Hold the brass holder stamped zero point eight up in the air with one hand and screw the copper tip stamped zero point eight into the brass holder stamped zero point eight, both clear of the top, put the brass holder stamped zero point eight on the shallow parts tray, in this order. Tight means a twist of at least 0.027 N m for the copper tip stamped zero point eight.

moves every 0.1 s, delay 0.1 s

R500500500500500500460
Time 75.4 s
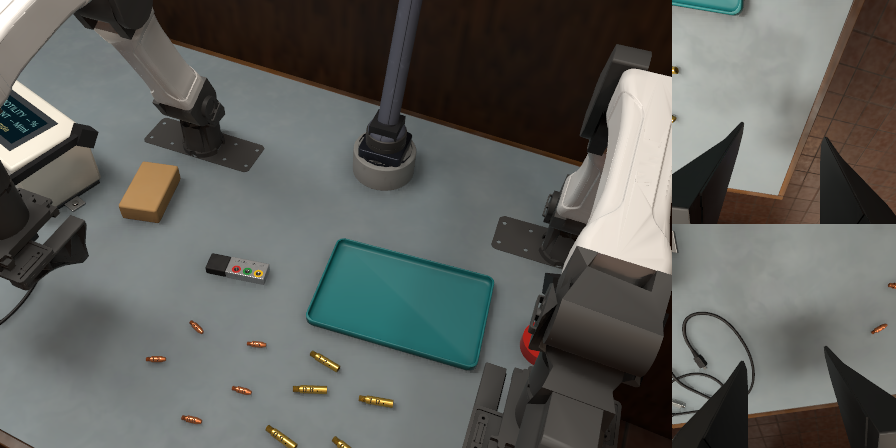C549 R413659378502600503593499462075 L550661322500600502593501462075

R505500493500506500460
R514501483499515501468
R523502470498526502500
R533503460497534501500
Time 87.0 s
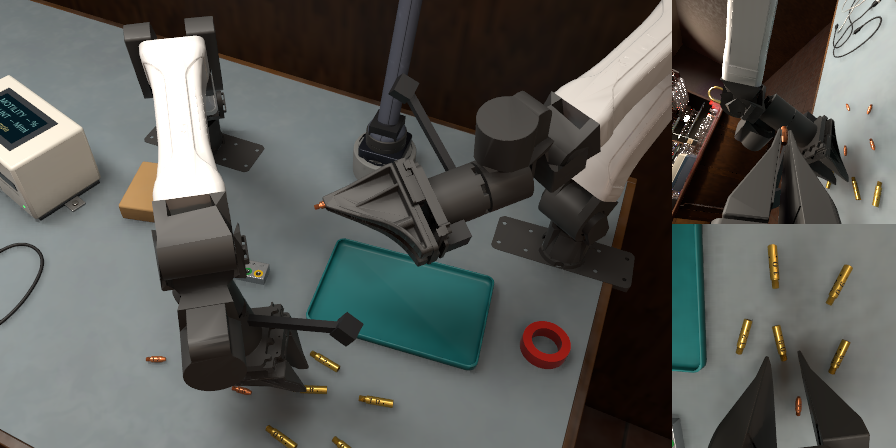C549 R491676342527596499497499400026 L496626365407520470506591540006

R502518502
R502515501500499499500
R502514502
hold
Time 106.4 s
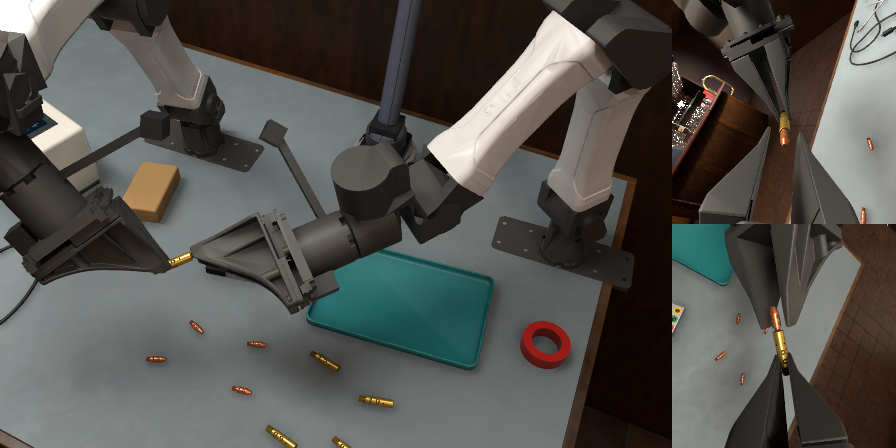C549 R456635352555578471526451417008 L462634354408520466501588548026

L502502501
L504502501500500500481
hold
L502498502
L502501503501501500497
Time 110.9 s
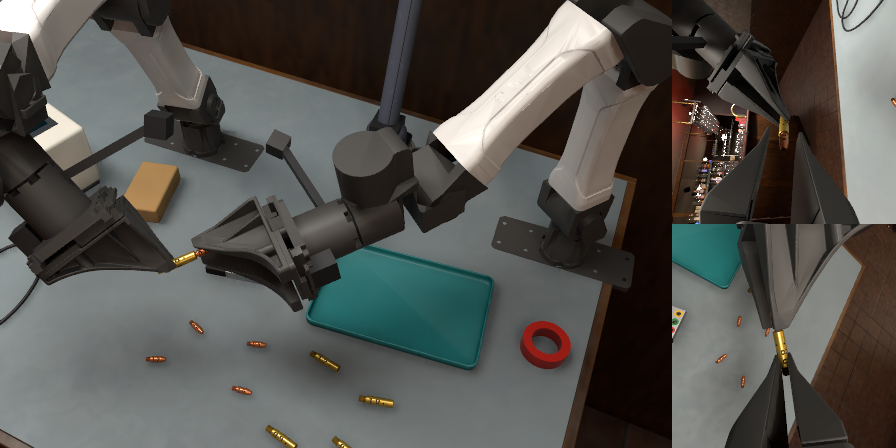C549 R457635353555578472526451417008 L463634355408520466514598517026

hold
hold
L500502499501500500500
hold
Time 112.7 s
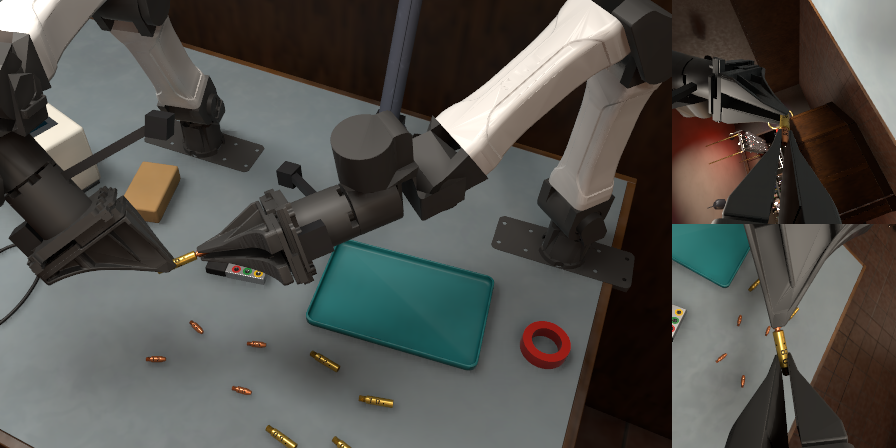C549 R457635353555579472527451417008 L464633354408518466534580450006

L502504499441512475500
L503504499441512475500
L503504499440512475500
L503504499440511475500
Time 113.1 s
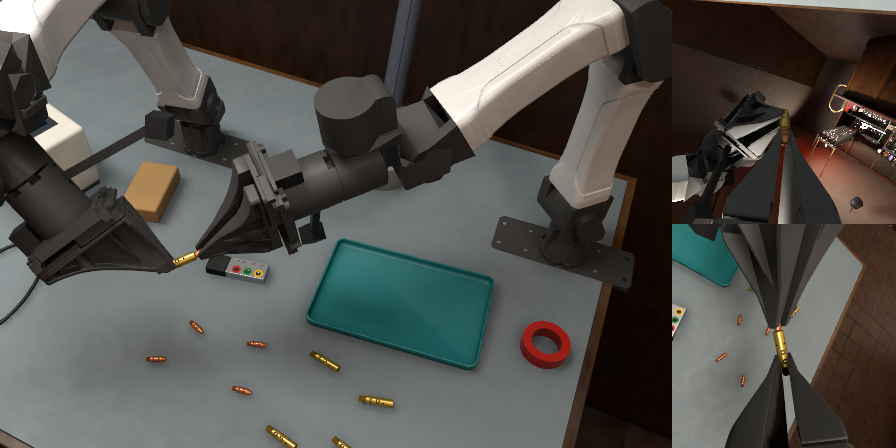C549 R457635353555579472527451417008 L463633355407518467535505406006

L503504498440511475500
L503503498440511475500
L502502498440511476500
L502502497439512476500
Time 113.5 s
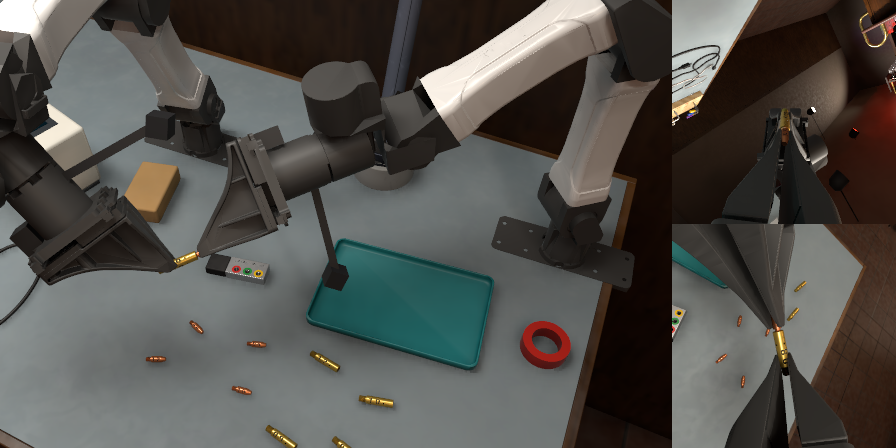C549 R457635353555579472527451417008 L463633355408519467509427432006

L502502497440512476500
L502501498440511477500
L503501497443510479500
L503501497462506486500
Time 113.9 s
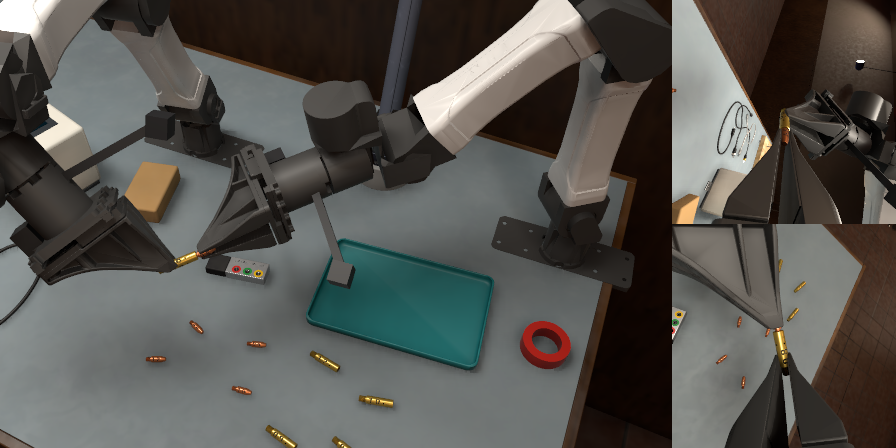C549 R457635353555578472526452416008 L463634355408520467476403509006

L502500500488502496520
L502500499519495508500
L502501499543490517500
L501499498557487522500
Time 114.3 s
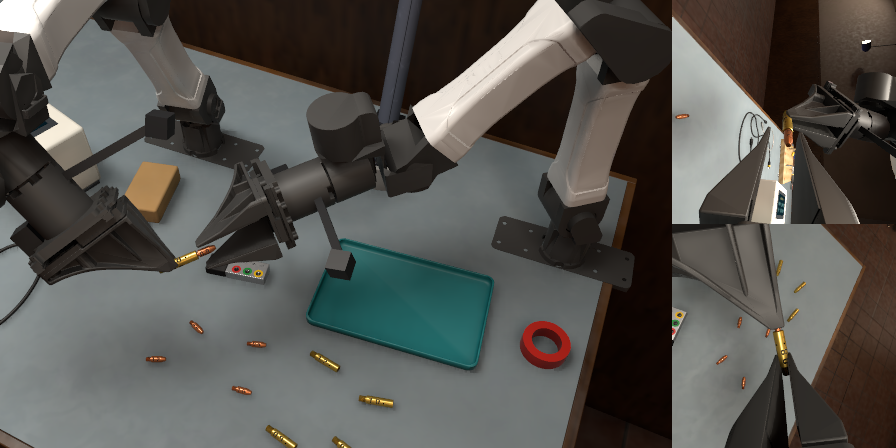C549 R457635353555578472526452416008 L463635354408520466474404513026

L500496500559487523500
L500494502559487524500
L500495500559487524500
L501496499559487524500
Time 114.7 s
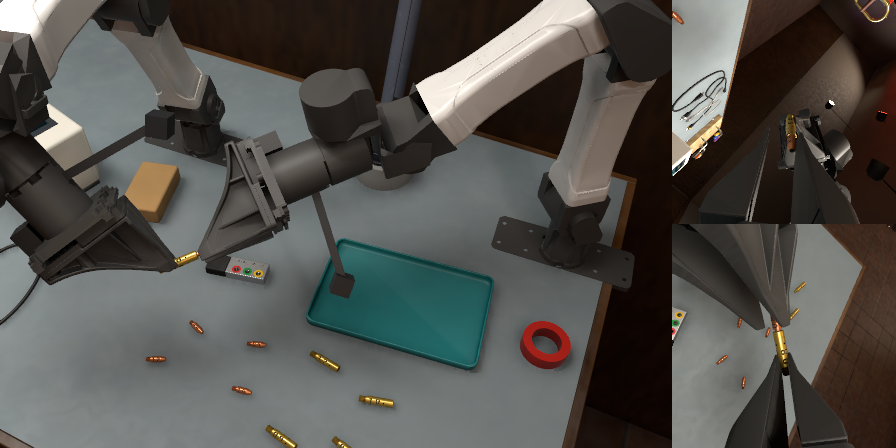C549 R457635353555578472526452416008 L464635354408520466507423436026

L501497499560487524500
L501496501560487523500
L500495501560487524500
L500495500560487524500
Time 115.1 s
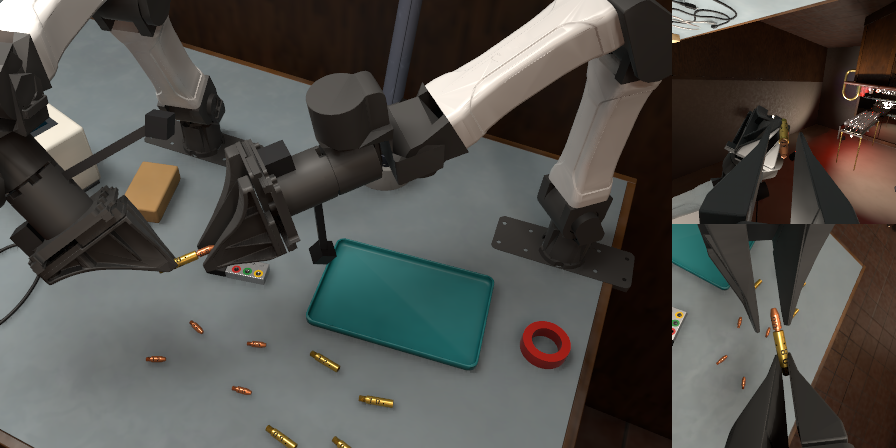C549 R457635353555578472526452416008 L464636354408521466535500406026

L501495500559487524500
L502497500560487524500
L502499500560487523500
L501500499560487523500
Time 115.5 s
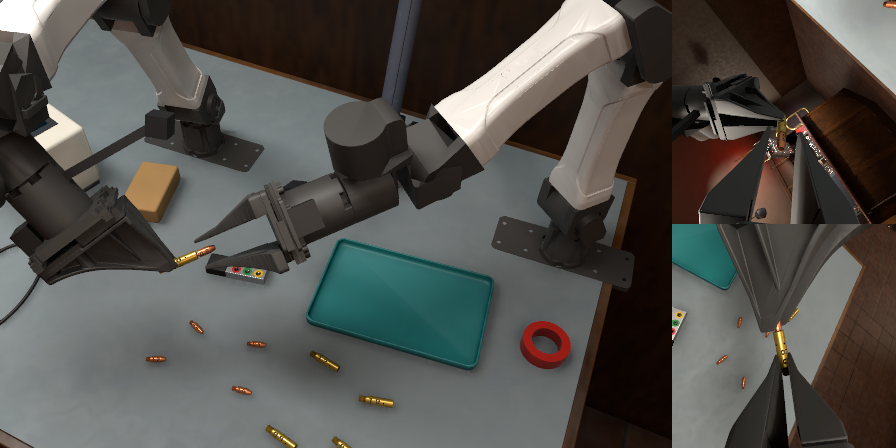C549 R457635353555578472526452416008 L464634354408520466536576447026

L500501499559487523500
L500503500560488523500
L501503500556489521500
L501503499537492514500
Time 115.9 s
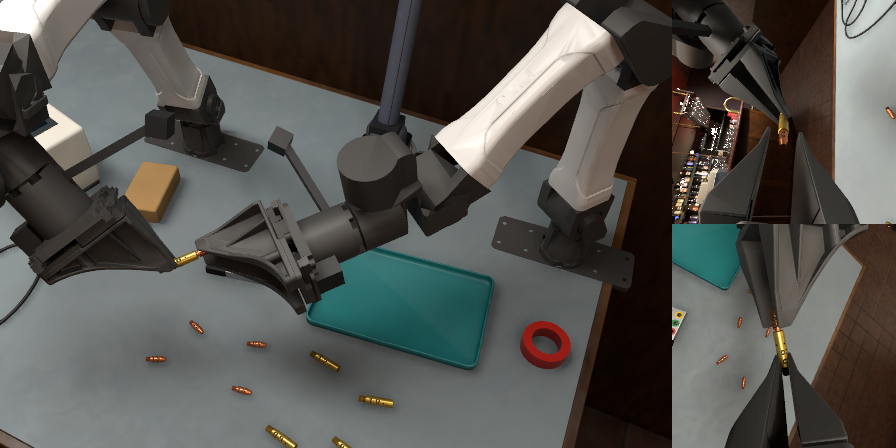C549 R457635353555578472526452416008 L464634355408519466510596527026

L501502498516496506500
L500501500
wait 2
L499502503
L500501504500500500481
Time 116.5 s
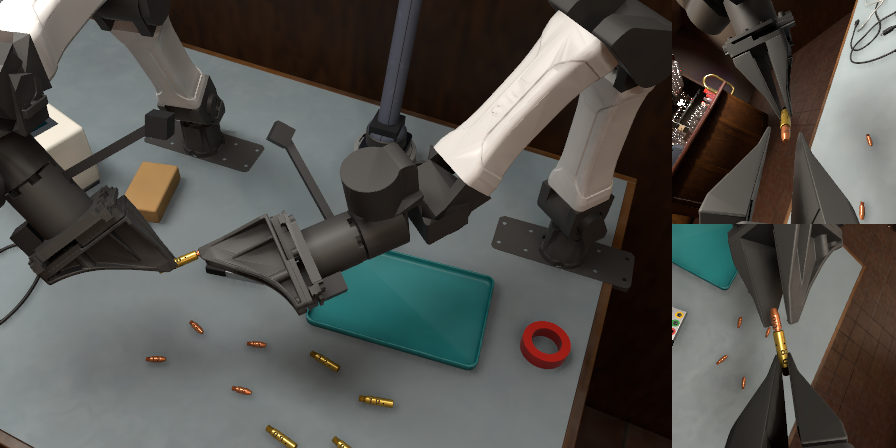C549 R457635353555578472526452416008 L464634354408519465500588548026

L500501504
hold
hold
hold
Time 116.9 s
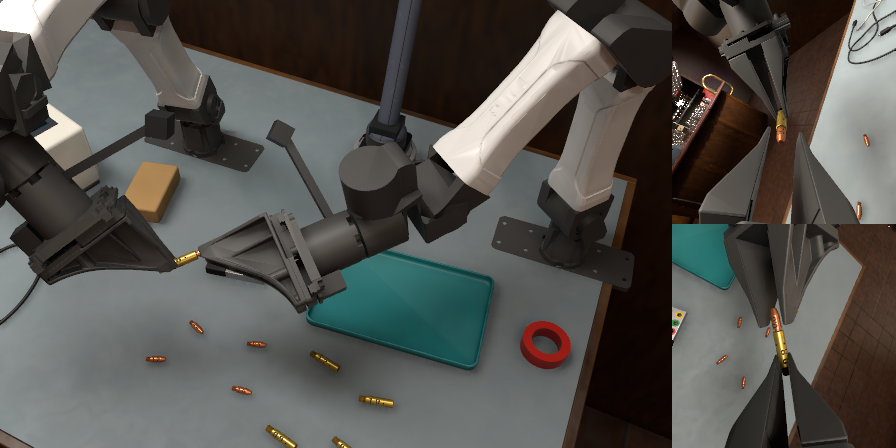C549 R457635353555578472526452416008 L464634355408520466501588548026

hold
hold
L501501502500500499497
L501501502497501498500
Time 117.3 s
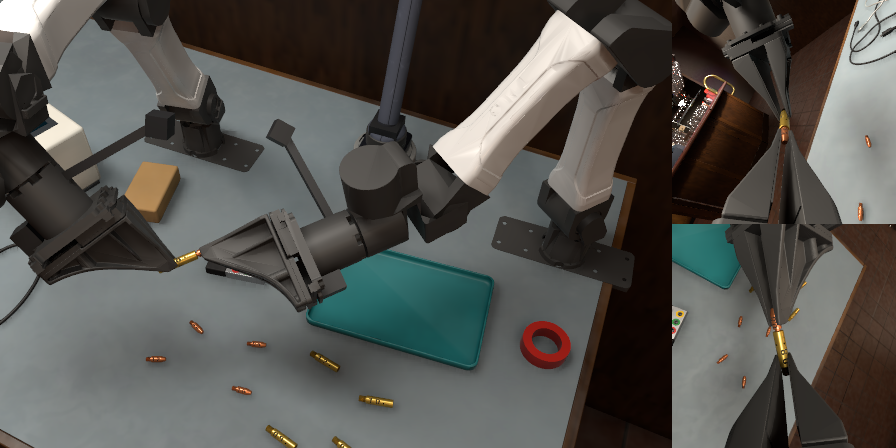C549 R457635353555579472526452416008 L464634355408519465500588548007

L501502502478505491500
L500502503456510482500
L499502503444513477500
L499502503441514475500
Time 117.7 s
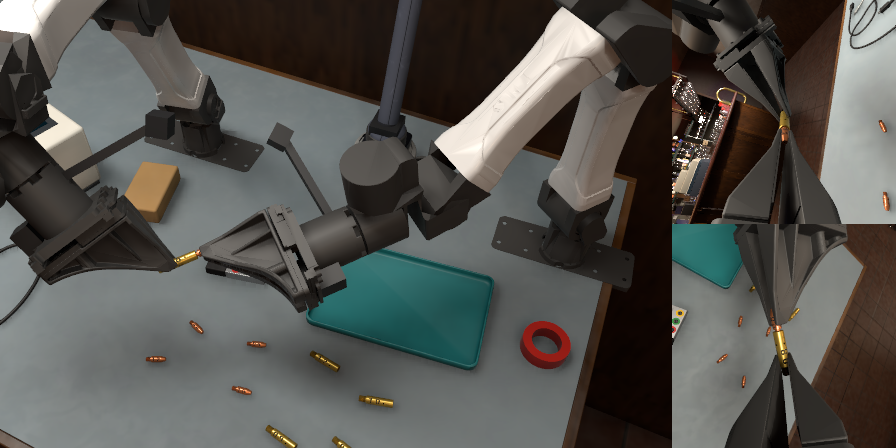C549 R457635353555579472527452417008 L464634354408518464511597520006

L500503503441514475500
L501503502441513475500
L501504502441513475500
L501504501441513476500
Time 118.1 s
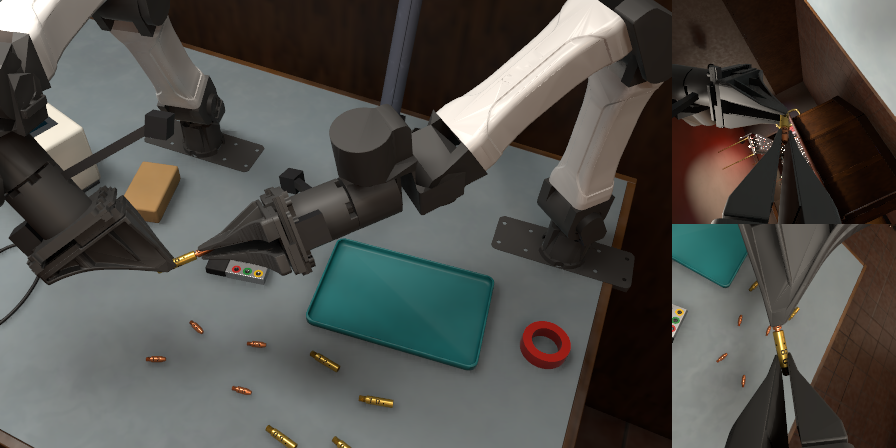C549 R457635353555579472527452417008 L464633355408518465536572441006

L501504501441513475500
L501504501440512475500
L501504500441512475500
L501504500441512475500
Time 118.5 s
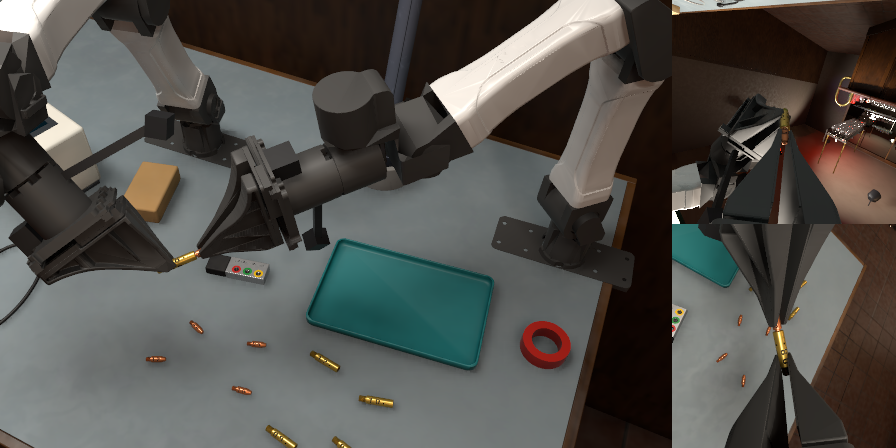C549 R457635353555579472527452417008 L463633355408518466533494406006

L501503500440512475500
L501503499440512476500
L501503499440512477500
L501502499440512477500
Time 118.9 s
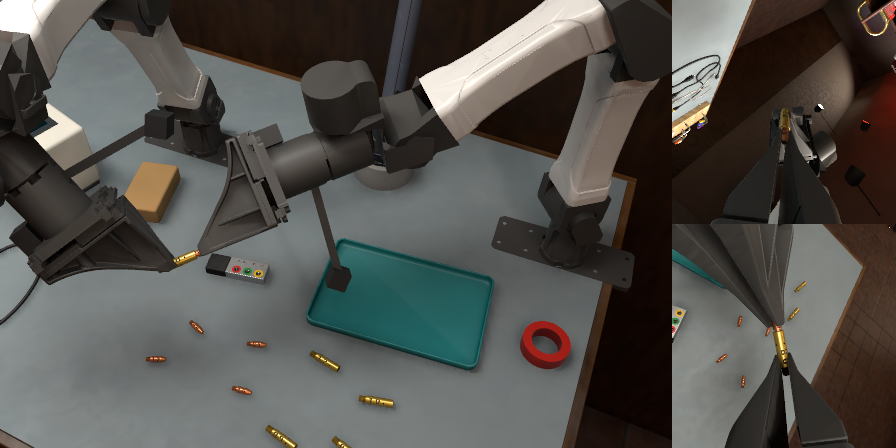C549 R457635353555578472527451417008 L463633355408519467505419441006

L501501499440511477500
L501501499444510478500
L502501499463507486500
L501500501487503495520
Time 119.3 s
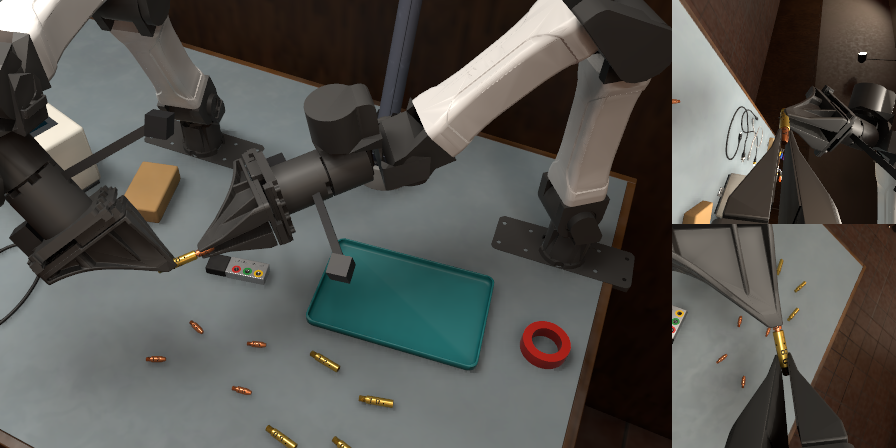C549 R457635353555578472526451417008 L463634355408520466473405518006

L501500501519496508500
L501501500544490517500
L501499499557487522500
L500495500559487523500
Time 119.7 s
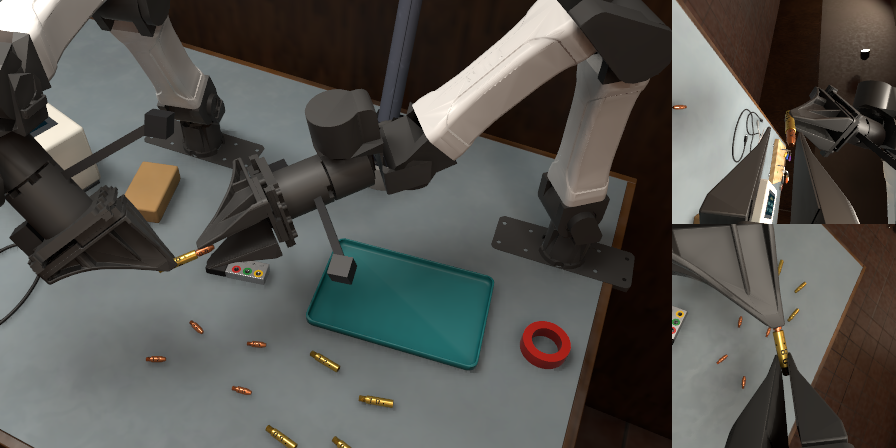C549 R457635353555578472526452417008 L463635355408520466477403503026

L500495502559487524500
L500495501559487524500
L501496500560487524500
L501496500560487524500
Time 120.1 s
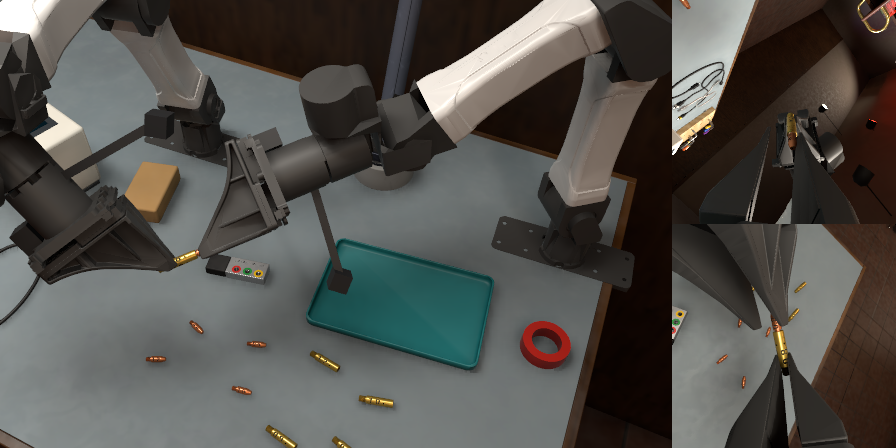C549 R457635353555578472526452417008 L463635355408520466511430429026

L501496500559487523500
L500496500559487523500
L500495500560487524500
L501495500560487524500
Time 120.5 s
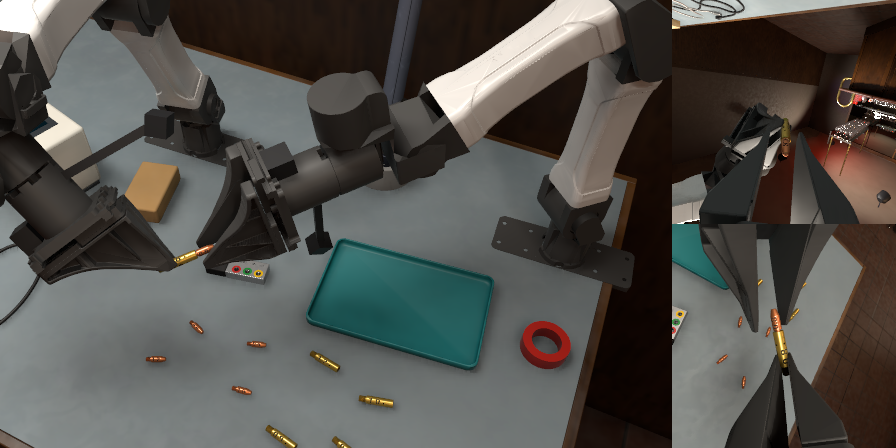C549 R457635353555578472526452417008 L464636355408521466537510408026

L502497500560487524500
L502499500560487523500
L501500500560487523500
L500501500560487523500
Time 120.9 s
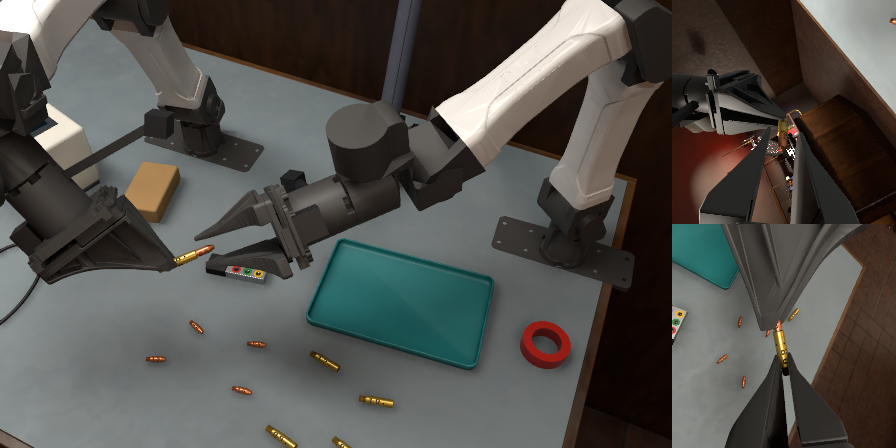C549 R457635353555578472526452417008 L464634355408520466534583456026

L501503499560487523500
L501503499556488521500
L501502499537493514500
hold
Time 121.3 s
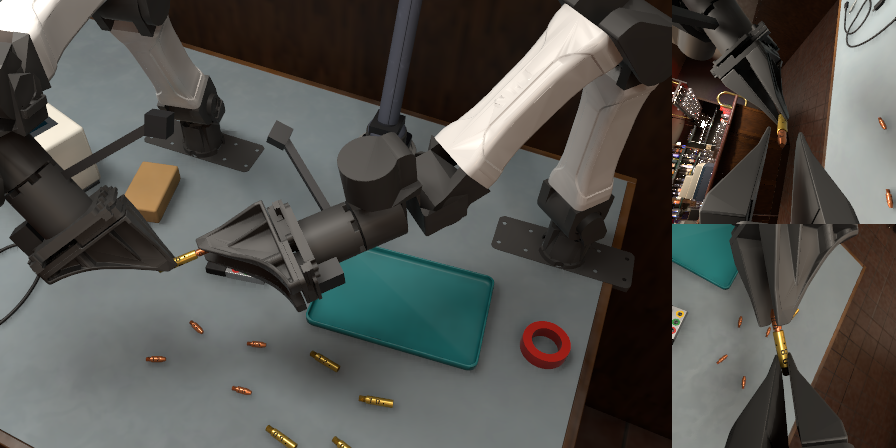C549 R457635353555578472526452417008 L464634356408520466507593535026

L500501499504499502500
L500503501501500500500
hold
L500503501500500499481
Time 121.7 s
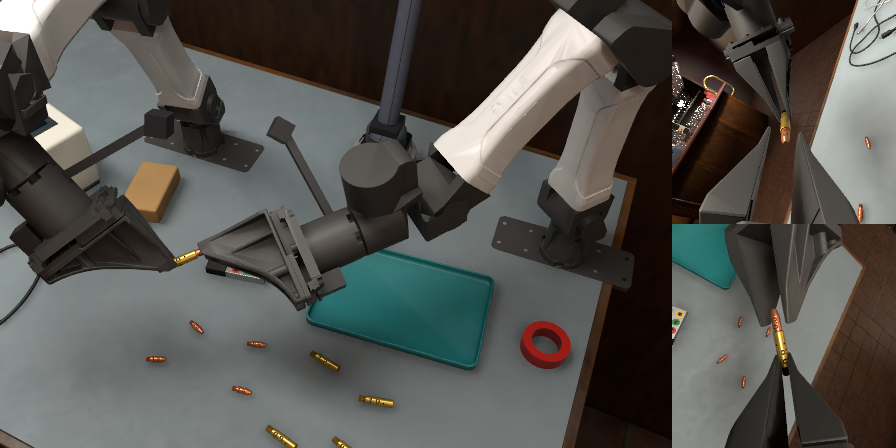C549 R457635353555578472526452417008 L464633355408519466500588548026

hold
hold
hold
L500503500497501498500
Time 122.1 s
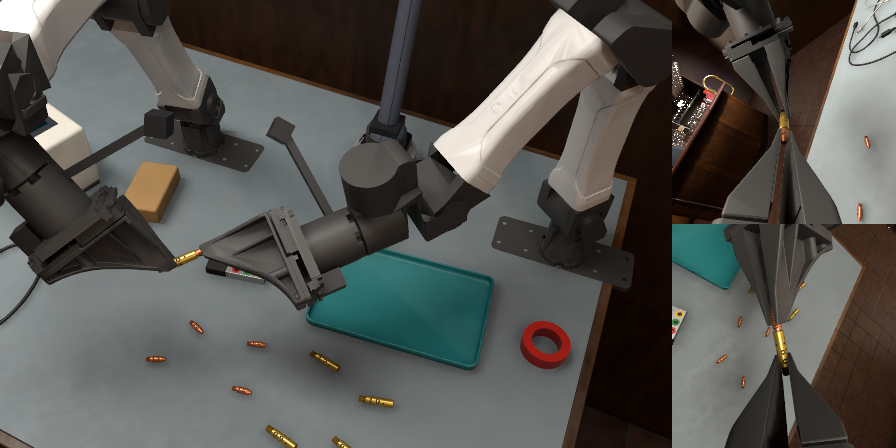C549 R457635353556578472526451417008 L464634355408519466500588548007

L500503500478505491497
L499503502456510483500
L500503502444512477500
L500502502441513475500
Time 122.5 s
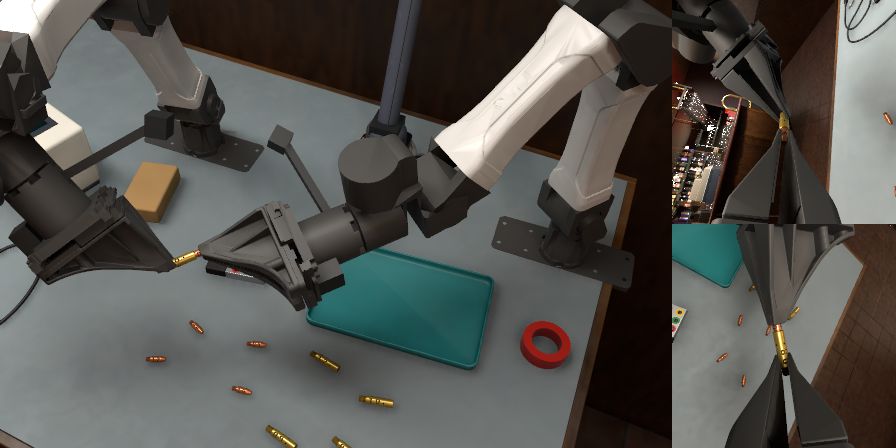C549 R456635353555579472527452417008 L464634355408518465516598510006

L501502499441513475500
L500503500440513476500
L500503500440512476500
L500503500440512476500
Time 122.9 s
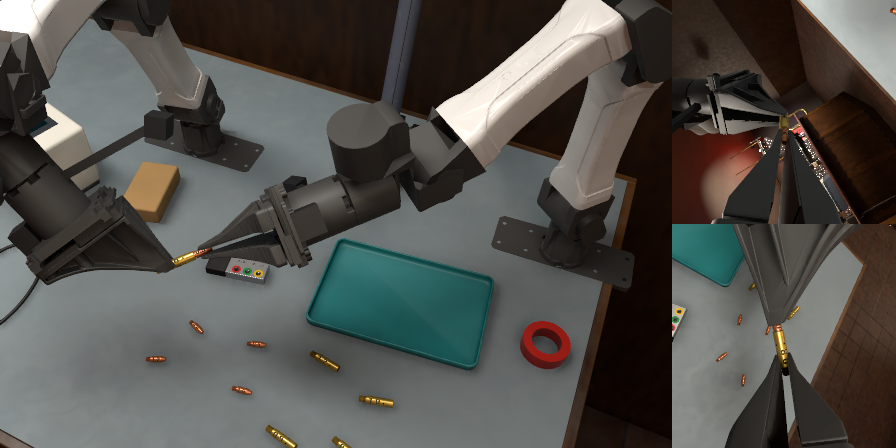C549 R456635353555579472527452417008 L464634355408518466537565434006

L501502500440512475500
L501502500440512475500
L501502500441512476500
L501502500441512476500
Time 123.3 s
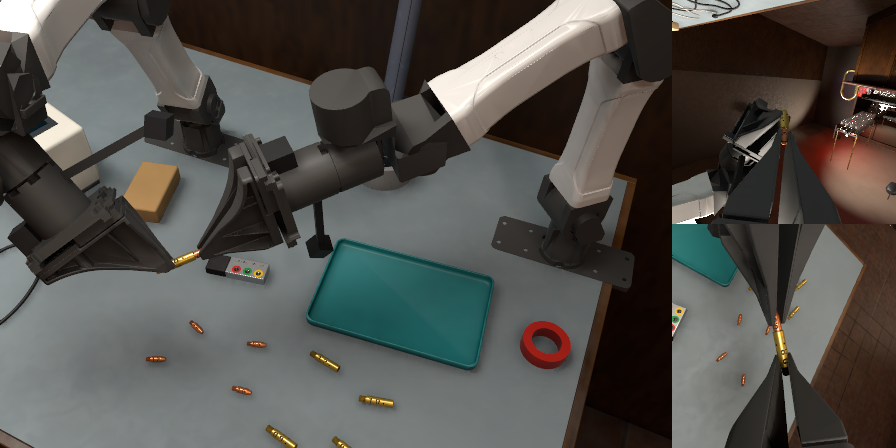C549 R456635353555579472527451417008 L463634355408519466531482407006

L501502500440512476500
L500502500440512476500
L500502500440513476500
L501501500440513476500
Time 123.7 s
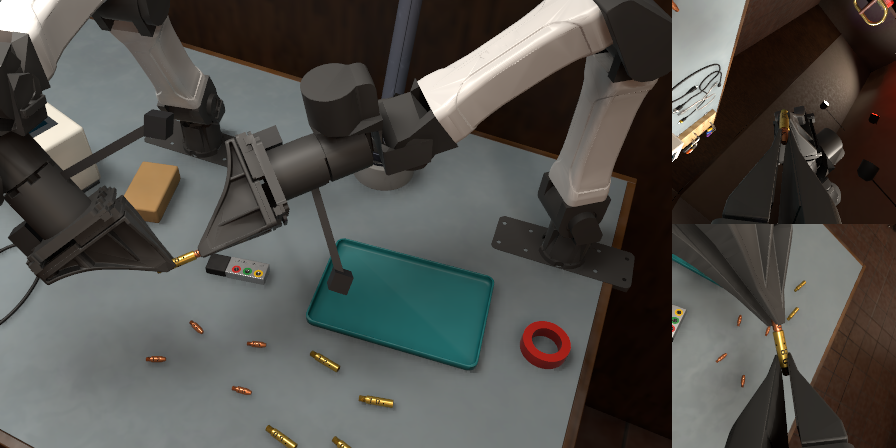C549 R457635353555578472527451417008 L463634355408519466501414449006

L501501500440512477500
L501501500444511479500
L501502500463507486500
L500501502488503495520
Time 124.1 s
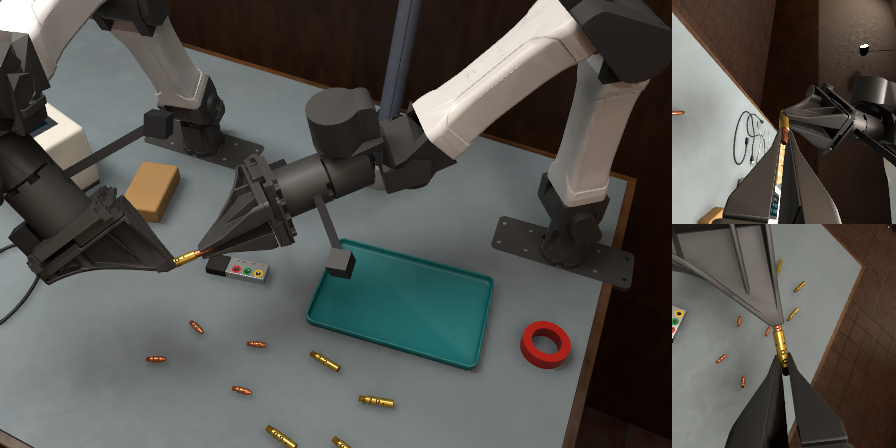C549 R457635353555578472526451417008 L463634354408519466471408526006

L500502501519496507500
L500502501543491516500
L501499500557488522500
L501495501559487524500
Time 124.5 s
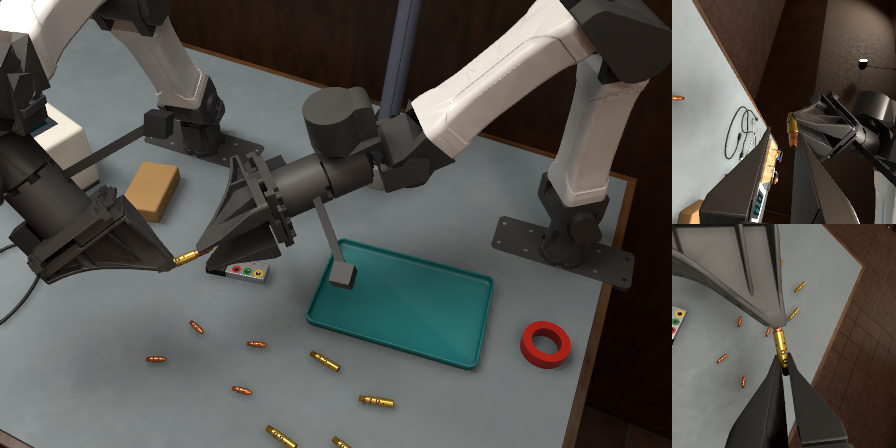C549 R457635353555578472526451417008 L463635354408521466480402493026

L500494502560487524500
L500495500559487524500
L501496499559487524500
L501497500560487523500
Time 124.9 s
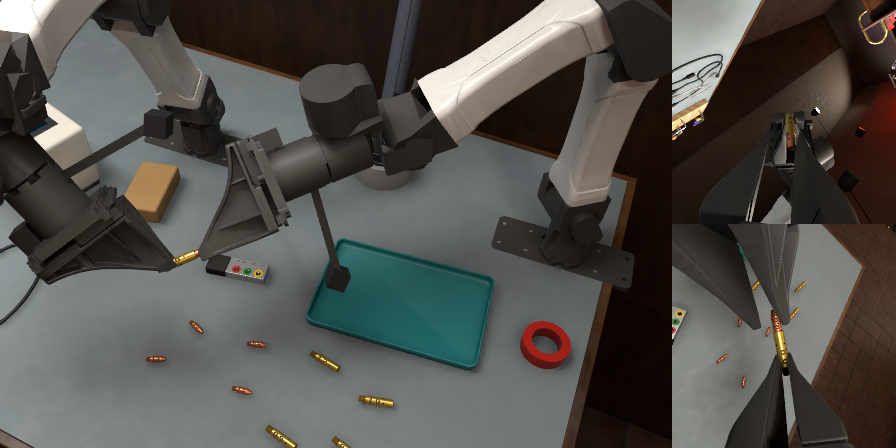C549 R457635353555578472526451417008 L463635355408520466515439423026

L500496500560487523500
L500495500559487524500
L501495501559487524500
L501495501559487524500
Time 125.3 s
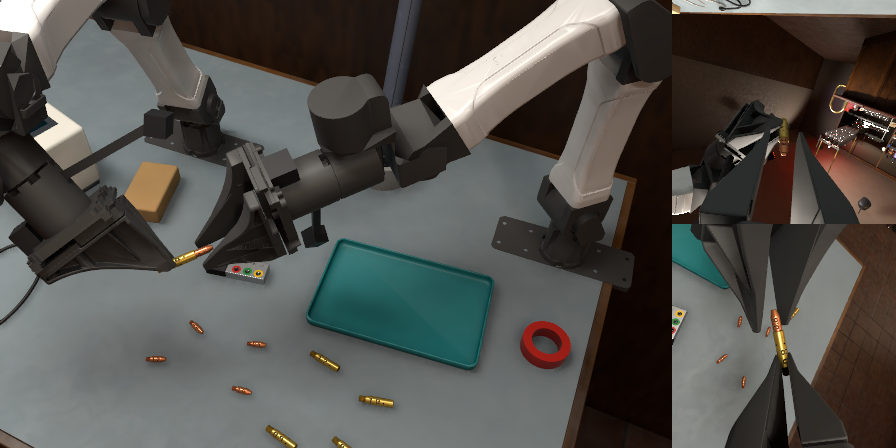C549 R457635353555578472526451417008 L463635355408520466538521410026

L502496500560487524500
L502497500559487524500
L501499500559487523500
L500501500559488523500
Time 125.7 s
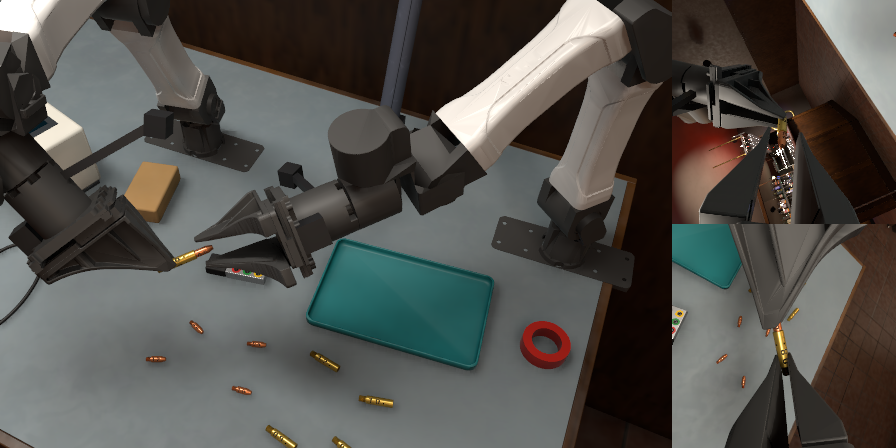C549 R457635353555578472526451417008 L464634355408519465532588465026

L500502499560488523500
L501503499556488521500
L501503499537492513500
L501502498516496506500
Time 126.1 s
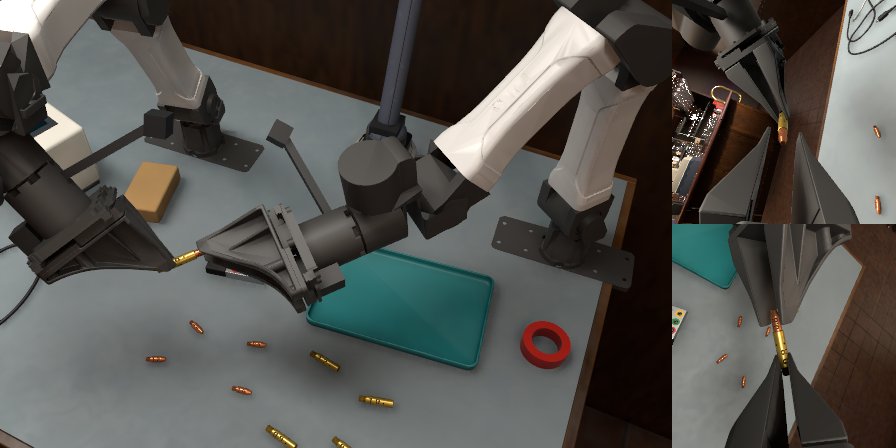C549 R457635353555578472526451417008 L464634355408520466504591542026

hold
hold
L499503503
L499503504500500499481
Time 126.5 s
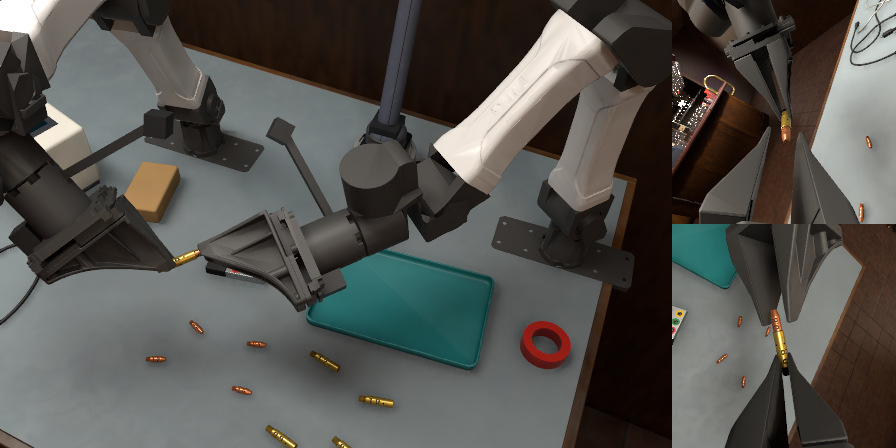C549 R457635353555578472526451417008 L464633355408519465500588548026

hold
hold
hold
L501503500497501498500
L500503501478505491497
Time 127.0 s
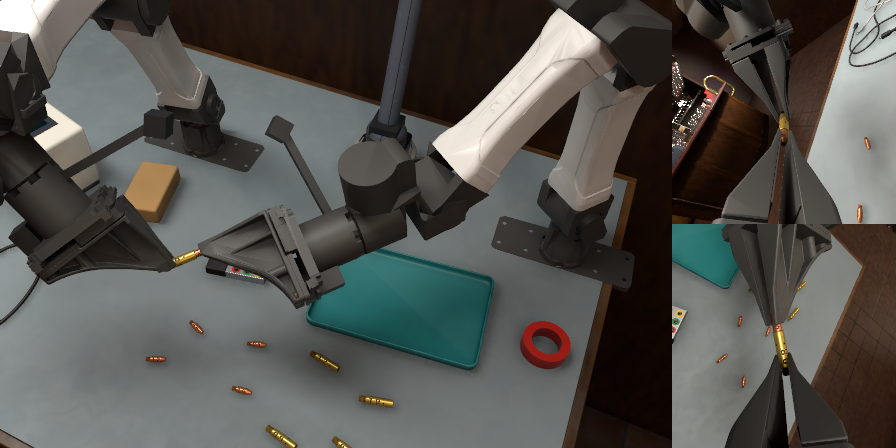C549 R457635353555578472526451417008 L464633355408519466500588548007

L500503503457510482500
L500503503444513477500
L500503502441513476500
L500502500440513476500
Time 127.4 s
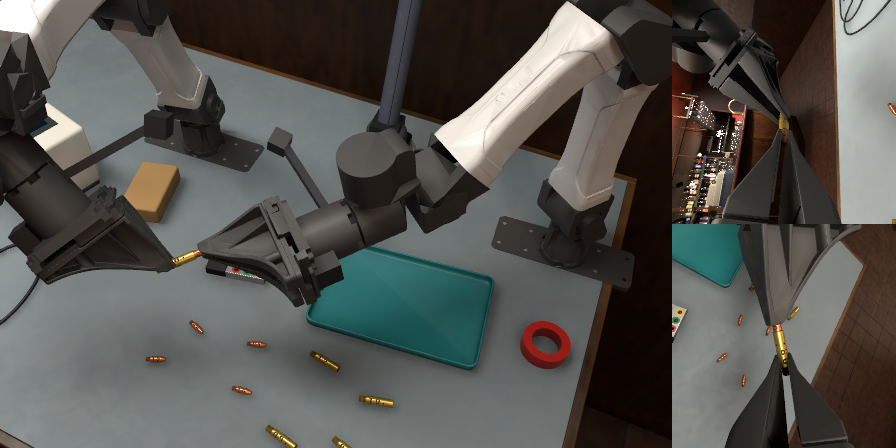C549 R456635353555579472527452417008 L464634356408519465520598501006

L500502500441513476500
L500502501441512476500
L500501501441512476500
L500501501441512476500
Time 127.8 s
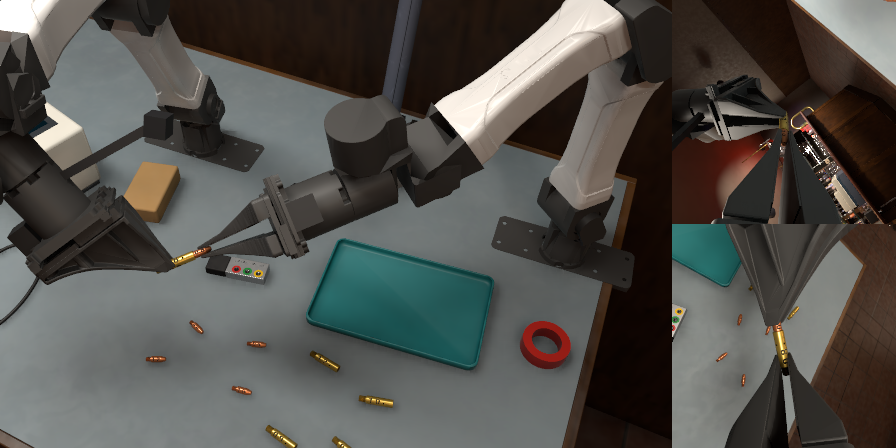C549 R456635353555579472527451417008 L463634355408518466538556427006

L500501501441513476500
L499500501440513476500
L499500502441513476500
L499500502441513477500
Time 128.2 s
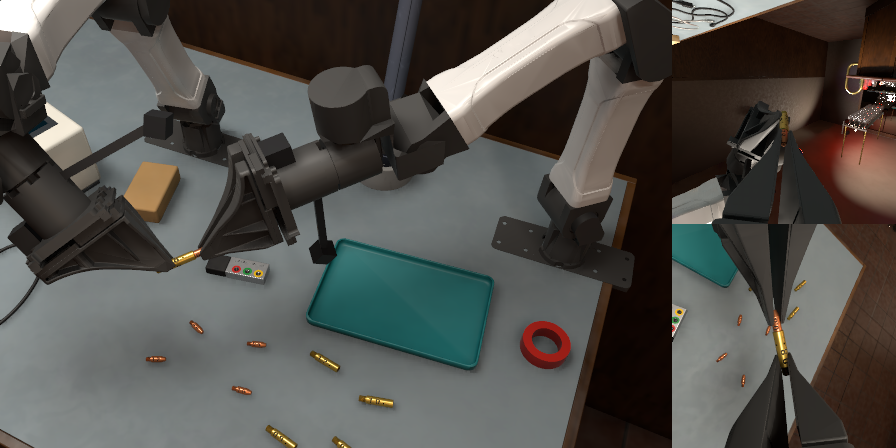C549 R456635353555579472527451417008 L463634355408519466529473408006

L499500502441513477500
L499500503441513477500
L499500503440513477500
L499500503440513477500
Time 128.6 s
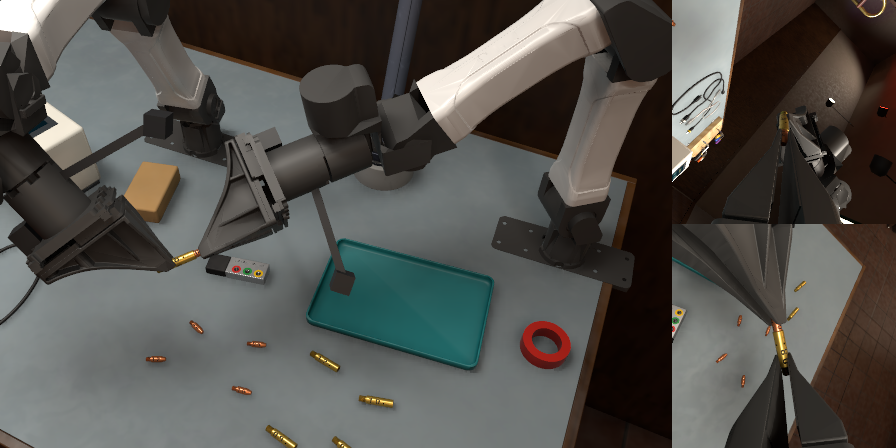C549 R457635353555578472526451417008 L463634355408520465497410457006

L500501503444513478500
L500501503462509485500
hold
hold
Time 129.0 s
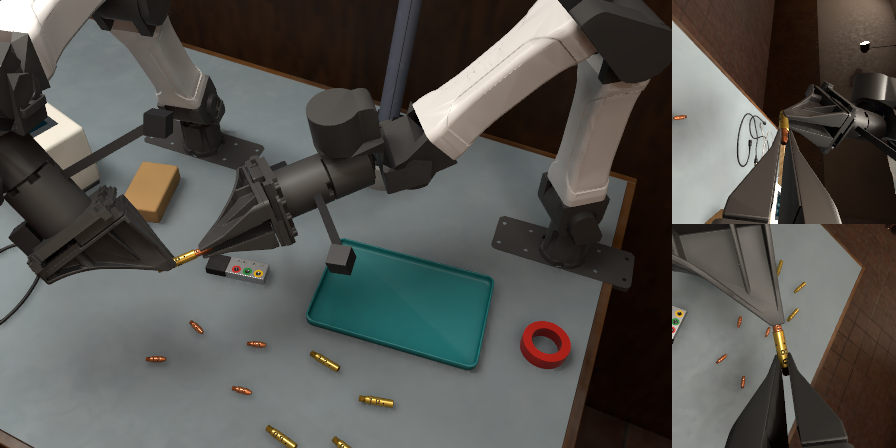C549 R457635353556578472526451417008 L463633355408519465471408527006

hold
L500502502498501499523
hold
hold
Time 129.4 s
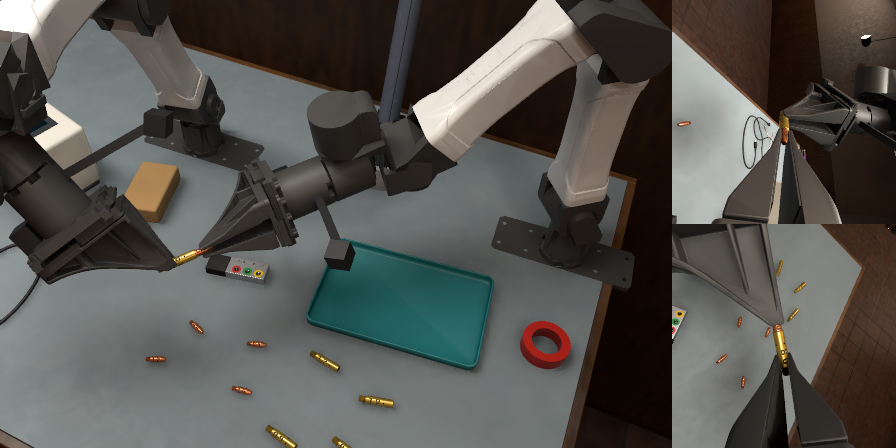C549 R457635353556578472526451417008 L463633355408519466470409530008

hold
L506499504
L517494510
L531489509499499499500
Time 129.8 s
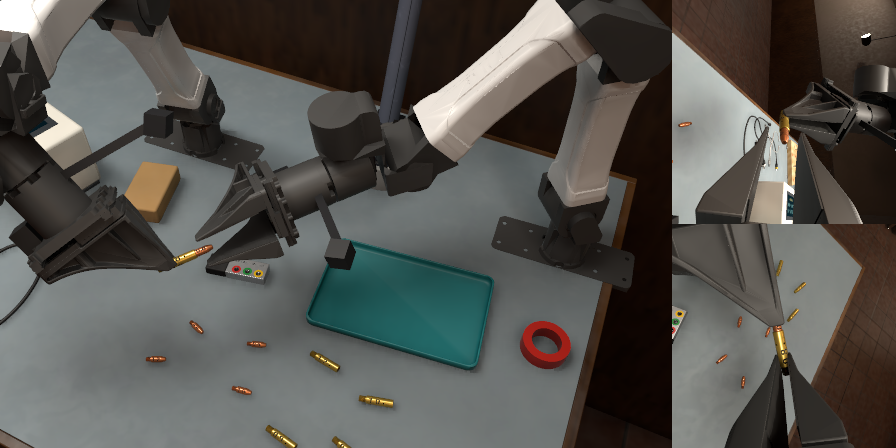C549 R457635353556578472526451417008 L464633355408519465470410530029

L543485503499496500500
L548488488499492500500
L546494471500488500500
R501500498500500502500 L543500455500484499500
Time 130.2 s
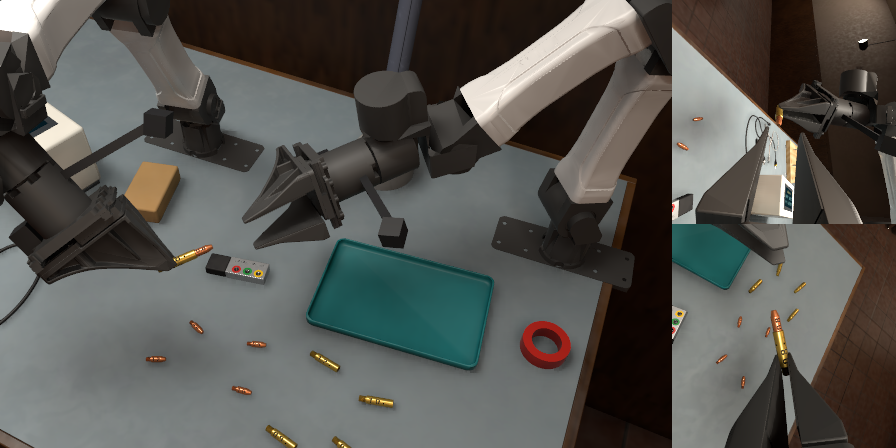C549 R457635353556578472526451417008 L478628356410519461469410529029

R507505496502498503500 L542502450501483499500
R521511497505496504500 L542502450501483499500
R542519503509494506500 L543500451500483499500
R557522510512492507500 L544501452500483500500
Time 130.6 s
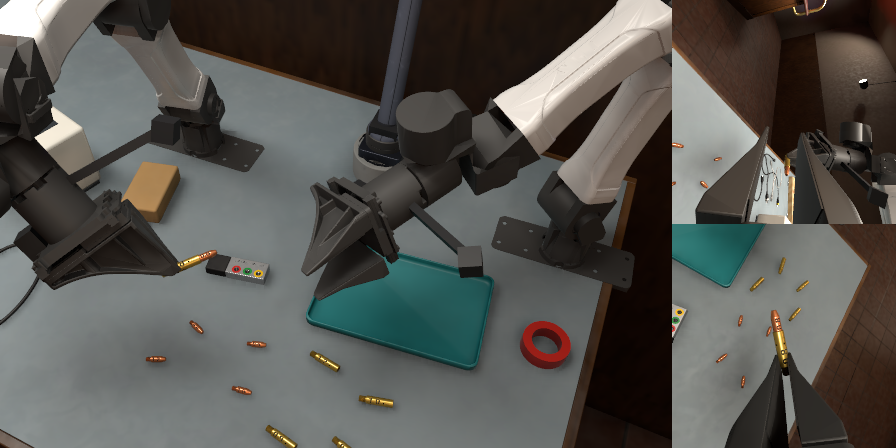C549 R460637352554581475530454416008 L494628337420519443463410522029

R561523515512491509500 L547501454500483500500
R559523520511491510500 L550501457500482500500
R557522524509492511500 L552499460500483500500
R555523527508492511500 L550500464501484500500
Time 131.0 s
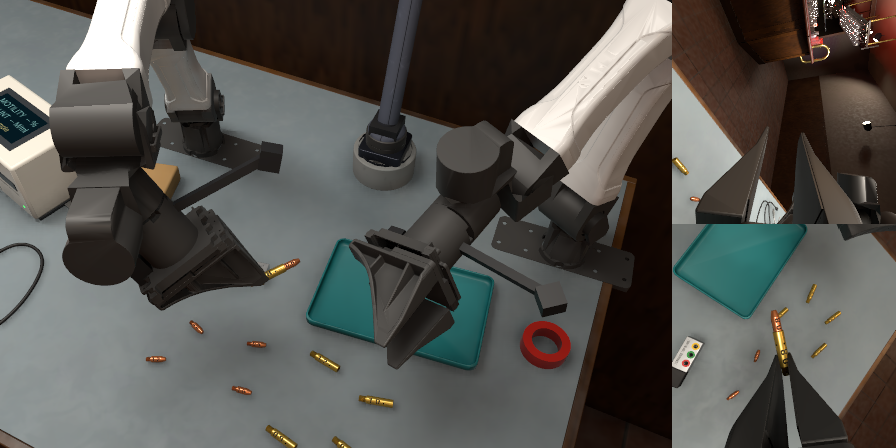C549 R483645357546589494544472415008 L512628319436519425458410512029

R553527529507492512500 L547501470501486500500
R548535529507492512500 L538500478500489500500
R543542530506493512500 L528499485500492500500
R532547524506495510500 L517499492500495501500
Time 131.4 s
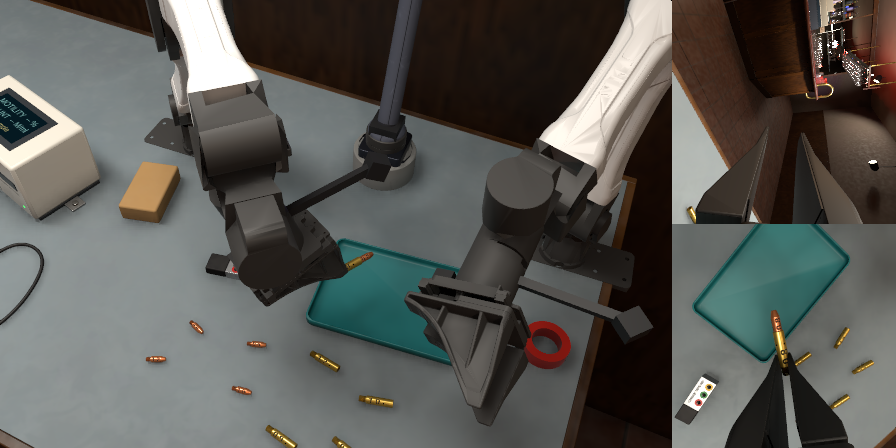C549 R503655367532595507557487419008 L529628306452520415456410503029

R517550515505497507500
R506545507504499504500
R500534504503500503500 L501498500
R499521502
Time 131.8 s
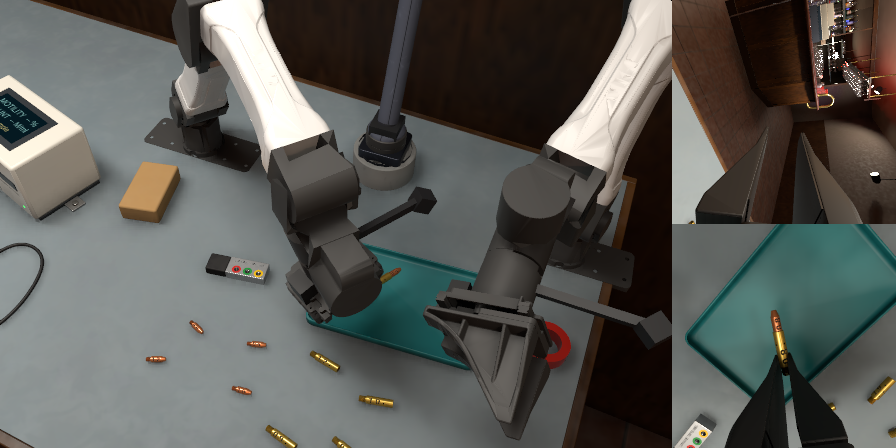C549 R512673374522597514562498421008 L533628304456520412456410501029

hold
hold
hold
R500504501
R500506501
